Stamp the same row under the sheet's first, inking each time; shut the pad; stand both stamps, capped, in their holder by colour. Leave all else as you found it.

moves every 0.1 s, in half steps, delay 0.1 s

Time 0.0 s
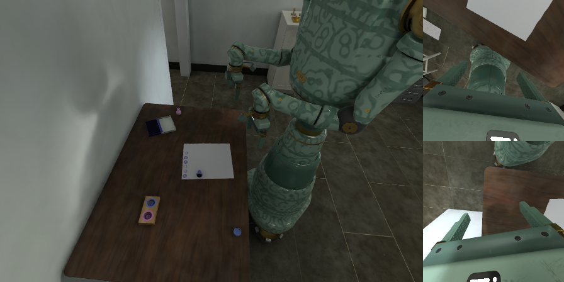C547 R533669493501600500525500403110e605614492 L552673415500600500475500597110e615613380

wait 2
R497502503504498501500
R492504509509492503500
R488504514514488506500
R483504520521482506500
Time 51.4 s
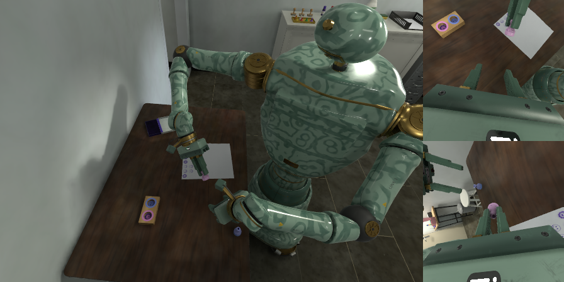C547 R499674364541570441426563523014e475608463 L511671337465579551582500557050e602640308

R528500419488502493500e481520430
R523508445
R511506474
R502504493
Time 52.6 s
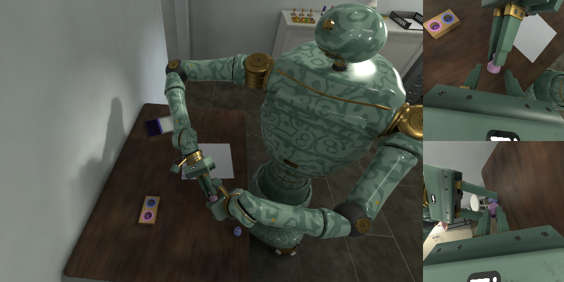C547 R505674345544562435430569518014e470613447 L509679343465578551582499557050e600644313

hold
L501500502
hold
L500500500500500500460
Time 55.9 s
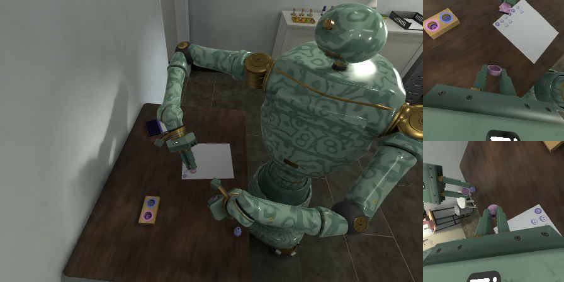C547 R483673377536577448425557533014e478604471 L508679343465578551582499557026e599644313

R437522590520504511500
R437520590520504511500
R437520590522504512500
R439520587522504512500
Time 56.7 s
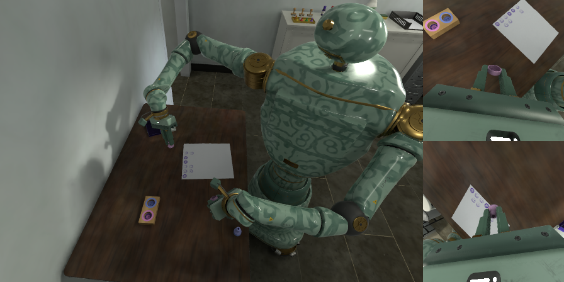C547 R458681413519593470420533551014e486600482 L508679343465578551582499557026e599644313

R437518588521504513500e506492507
R437518590521506513500e503496503
R437518590521506513500
R439518589521504513500
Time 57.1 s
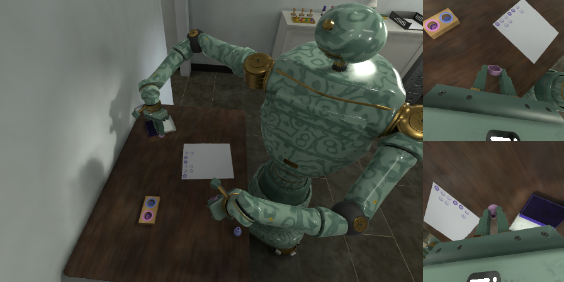C547 R443686436509599486420516558014e488599483 L508679343465578551582499557026e599644313

R439520587521504515500
R441526582519504515500
R458534556512504511500
R478538530506502507500
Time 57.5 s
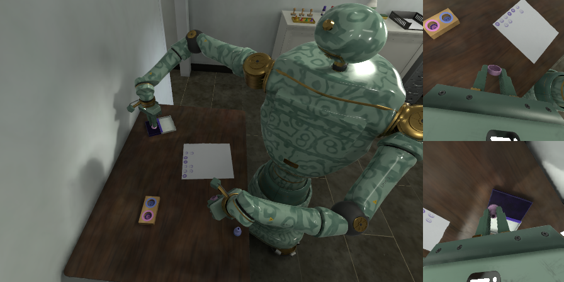C547 R431692452500600498421502562014e486599481 L508679343465578551582499558026e599644313

R491536511
R499528502
R501520498
R502516499
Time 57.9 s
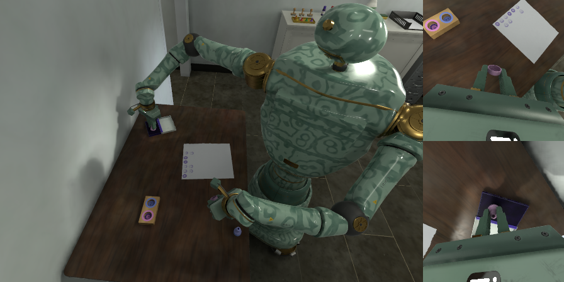C547 R430697454499600499421500562014e484601479 L508679343465578551582499557026e599644313

hold
hold
hold
R502496501
R504476499
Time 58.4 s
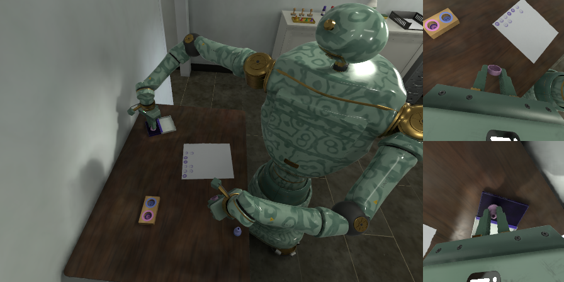C547 R430697454499600499421499562014e484601479 L508680343465578551582499558026e599644313

R509460489499502498500
R523462472500504500500
R541476448500510500500e510494512
R555490427500516500500e507504508
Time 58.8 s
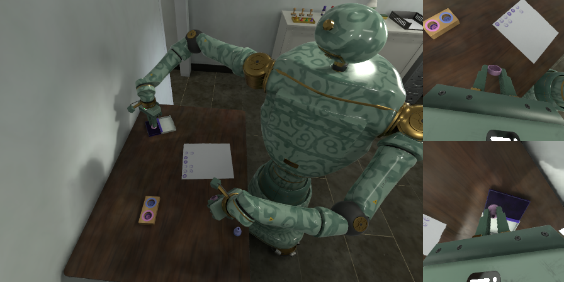C547 R435690447499600499424500565014e487598482 L508679343465578551582499557026e599644313

R561496419500520500500e500504500
R565496418499520498500
R565498418499518498500
R565500418498518501500
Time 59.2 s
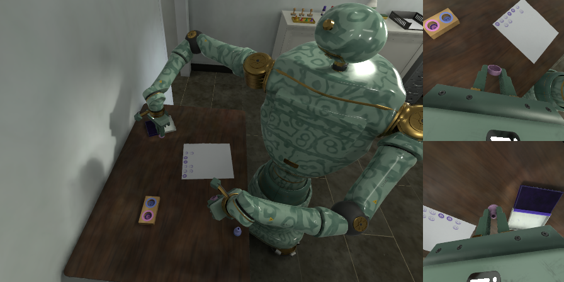C547 R448689429499600500434500575014e485600481 L508679343465578551582499557026e599644313

R565498418498518501500
R565498418499518498500
R565498418499518498500
R565500418500518500500
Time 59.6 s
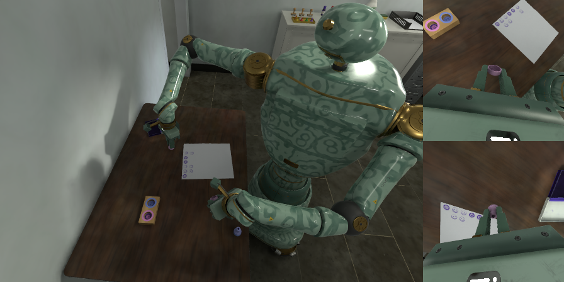C547 R462689411499600500445500583014e480603474 L508679343465578551582499557026e599644313

R565498418500518500500
R565498418500518500500
R563502418498520501500
R559506424498518501500e474526428
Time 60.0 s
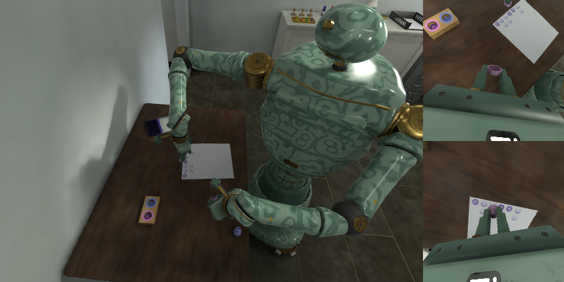C547 R476690393498600500457500590014e474610461 L508679343465578551582499557026e599644313

R544514445499512498500
R524522470500506500500
R512522490
R504512499
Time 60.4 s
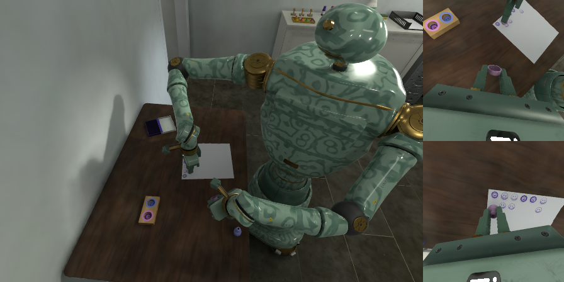C547 R483693385499600500463500593014e471613452 L508679343465578551582499557026e599644313

R500504500
hold
R500500500
hold
R501502502
R501510502499502498500
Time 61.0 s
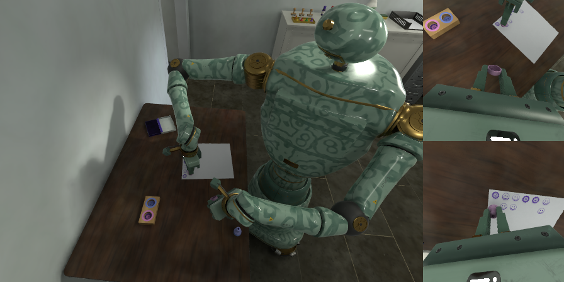C547 R483695384499600500463500593014e471614451 L508679343465578551582499557026e599644313

R500520500
R500522500
R500522500
R500518500
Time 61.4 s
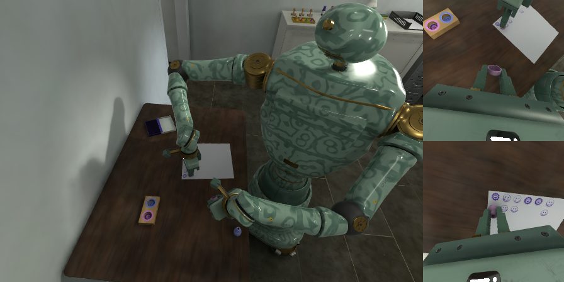C547 R483699385500600500463500593014e471616450 L508679343465578551582499557026e599644313

R502514499
hold
hold
hold
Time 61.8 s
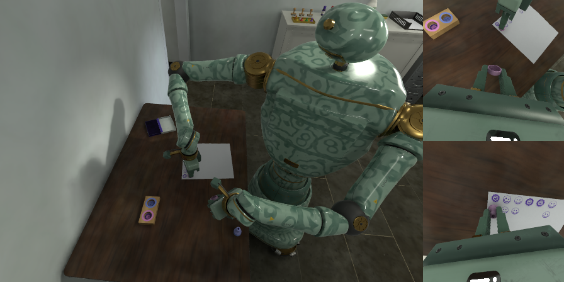C547 R483700385499600500464500593014e471616450 L508679344465578551582499557026e599644313

hold
R501492502
R501472502
R496456507
R487454521500498500500
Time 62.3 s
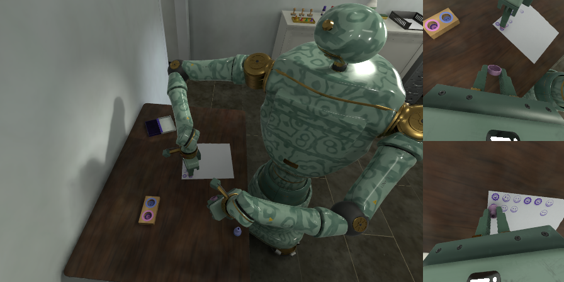C547 R482695385499600499463500593014e471614452 L508679343465578551582499557026e599644313

R466466546502490499500
R446478571502484499500
R437490584500480500500
R436496586500480500500
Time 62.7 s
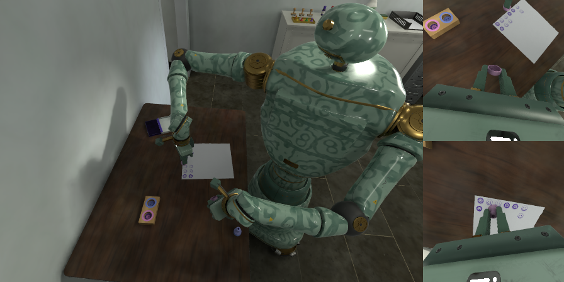C547 R474690396500600500456500590014e474609462 L508679343465578551582499557026e599644313

R434498587500482500500
R434500585500482500500
R434500585500482500500
R435500584501482502500
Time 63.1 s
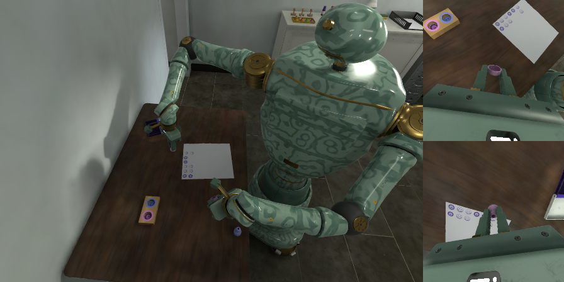C547 R457689417500600499442501581014e482601477 L508679343465578551582499558026e599644313

R436500586501480502500e524486532
R436498586500480500500e520494525
R434498585500482500500
R434500585502482499500
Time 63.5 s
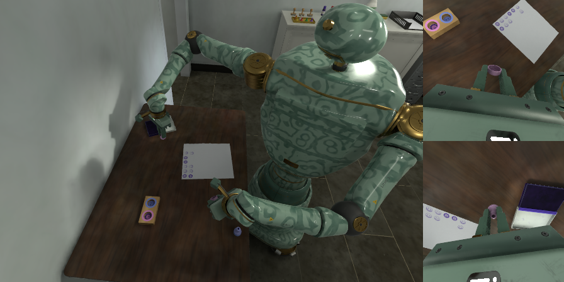C547 R443689436500600499431501572014e487599482 L508679343465578551582499557026e599644313

R436502586502480499500
R439506581501480502500
R457520557501486502500
R476534532
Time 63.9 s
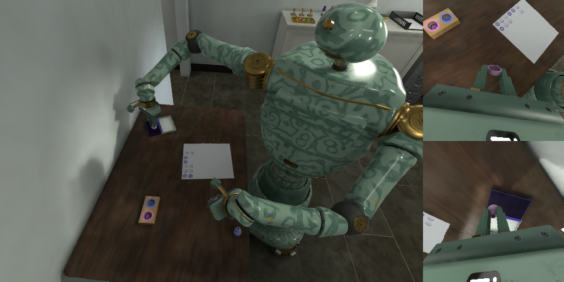C547 R431691453501600499422501563014e486599481 L508679343465578551582499558026e599644313

R491534511
R499528502
R502520499
R502514499
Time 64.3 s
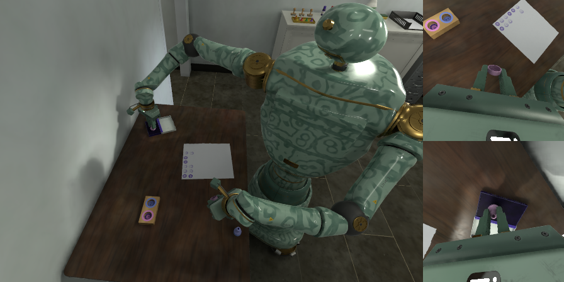C547 R430697454500600500422500563014e484601479 L508679343465578551582499557026e599644313

hold
hold
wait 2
R502494499
R504476499
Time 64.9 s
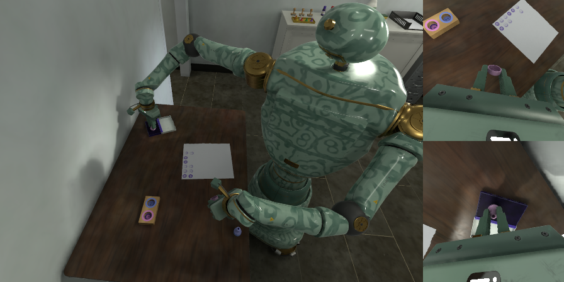C547 R429697454500600500422500563014e484601479 L508679343465578551582499557026e599644313

R512462490
R526464475500504500500
R547478456500514500500
R565490439500520500500e516496518
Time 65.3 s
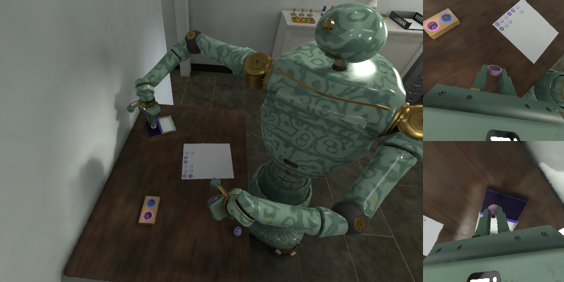C547 R433690450500600500424500565014e487598483 L508679343465578551582499557026e599644313

R575494429500522500500
R579496428499522498500
R577500431499522498500
R577500429498522501500
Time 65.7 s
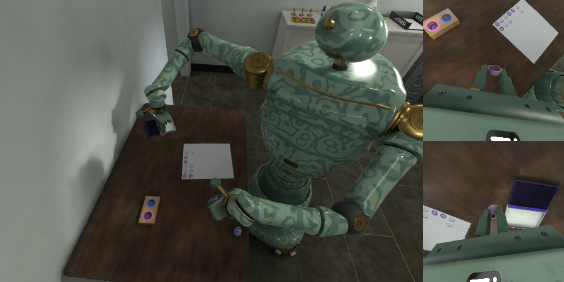C547 R450690435500600500435500576014e488598484 L508679343465578551582499557026e599644313

R577498429498522501500
R577498429499522498500
R577500429499522498500
R577500429500522500500
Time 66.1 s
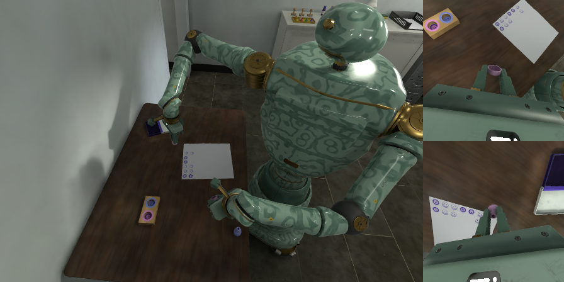C547 R464690422499600500447500585014e486599481 L508679343465578551582499557026e599644313

R574508432500522500500
R567518438499522498500
R542532460499514498500
R522542483
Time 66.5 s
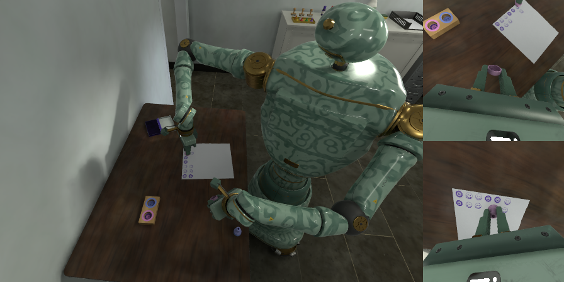C547 R481693405500600500462500593014e478607469 L508679343465578551582499558026e599644313

R507538496
R502528499
R500520500
R501514502
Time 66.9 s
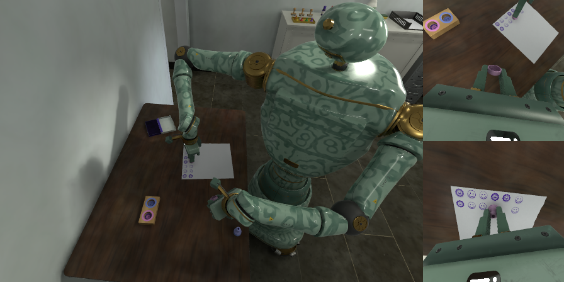C547 R482700404500600500463500593014e476609466 L508679343465578551582499557026e599644313

hold
hold
R501494502
R499474502
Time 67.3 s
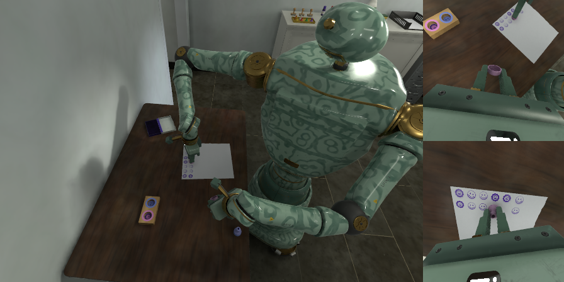C547 R482699404500600500463500593014e477609467 L508680343465578551582499558026e599644313

R493456506
R486452515500498500500
R462464539500490500500
R438478558500482500500
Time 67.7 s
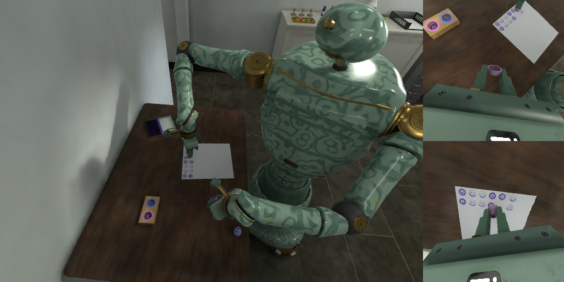C547 R480691407500600499462500592014e478606471 L508679343465578551582499557026e599644313

R428490567500478500500e531476547
R425496571501478502500e531484541
R425500571501478502500
R426500572502478499500
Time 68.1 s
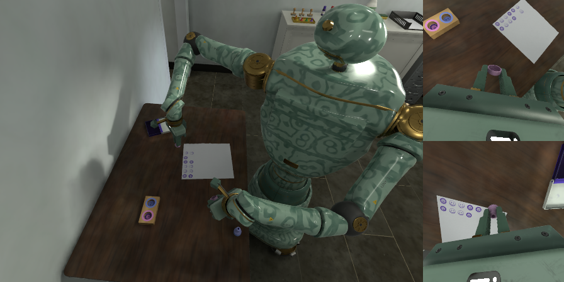C547 R464689421500600499447500585014e485600480 L508679343465578551582499558026e599644313

R424498573500478500500
R424498573501478502500
R425498571501478502500
R425500571500478500500
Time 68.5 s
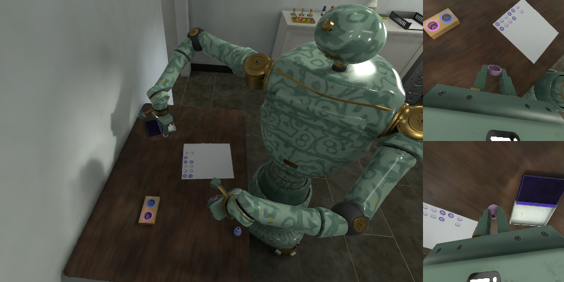C547 R445689439500600499433500574014e488597484 L508679343465578551582499558026e599644313

R425502569500476500500e494512495
R430508565501476502500
R451522546501484502500
R475534526
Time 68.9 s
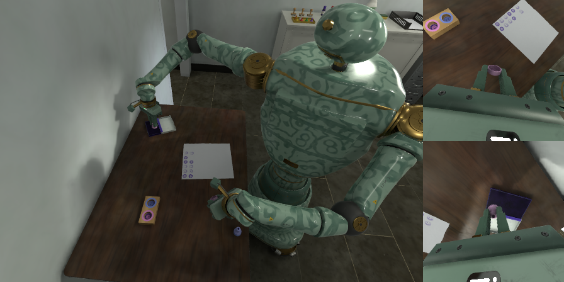C547 R431692453500600499422501563014e486600482 L508679344465578551582499557026e599644313

R490534509502498501500
R499526502
R502520499
R502514499
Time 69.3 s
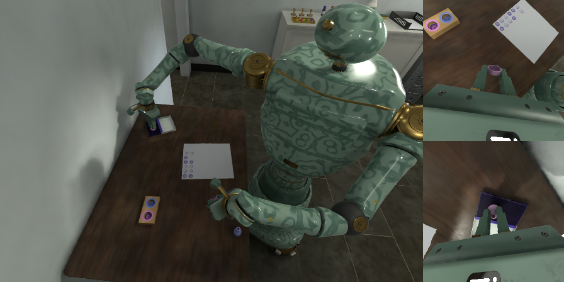C547 R430697454499600500422500563014e484602479 L508679343465578551582499557026e599644313

hold
hold
hold
R502494499
R504476499
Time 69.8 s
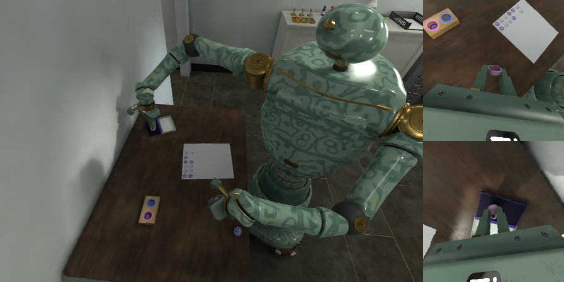C547 R430697454500600500422500562014e484601479 L508680343465578551582499558026e599644313

R512462490
R526464482500504500500
R545476463500512500500
R565488447499520498500
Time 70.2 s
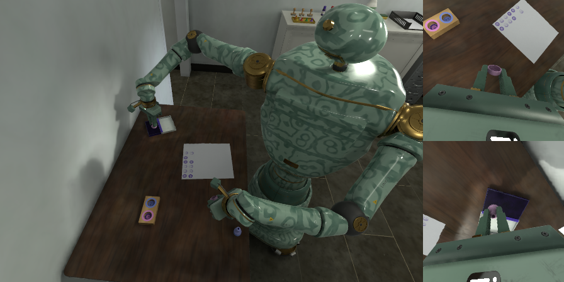C547 R435690449499600500424500566014e487598483 L508679343465578551582499557026e599644313

R576496440499524498500e512494513
R578498439500524500500e509498510
R577498437500522500500e504502505
R579498437499522498500
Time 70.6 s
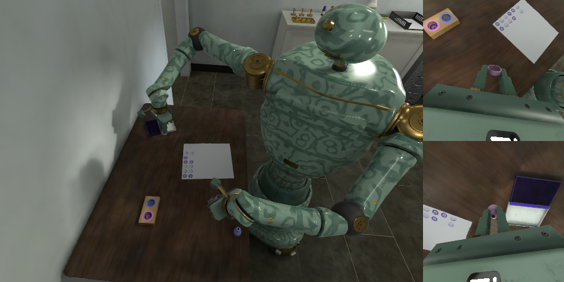C547 R452690436499600500437499578014e489597485 L508679343465578551582499557026e599644313

R577498437498522499500
R578500439500522500500
R578500439500522500500
R575500438499522498500
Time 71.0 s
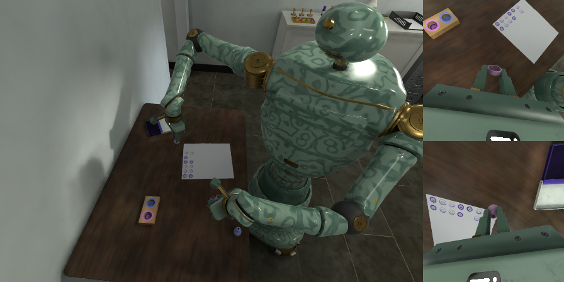C547 R468690422499600500451499587014e486599482 L508679343465578551582499557026e599644313

R572508441499522498500
R564522449500520500500
R543534468498512501500
R519540486
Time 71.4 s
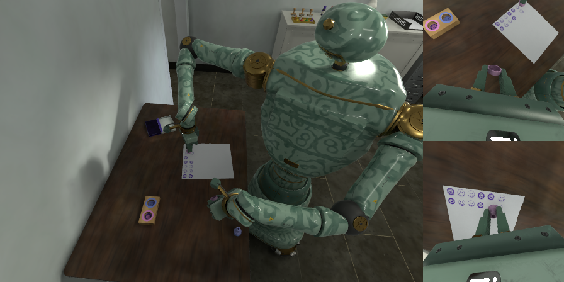C547 R481694411499600500463500593014e481604474 L508679343465578551582499557026e599644313

R505536496
R502526499
R501518502
R501514502
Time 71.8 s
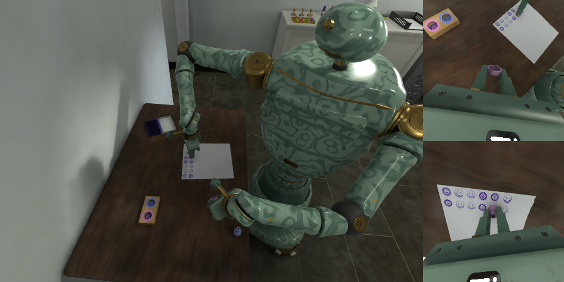C547 R482700411499600500463500593014e479606472 L508679343465578551582499557026e599643313

hold
hold
R501494502
R500474500
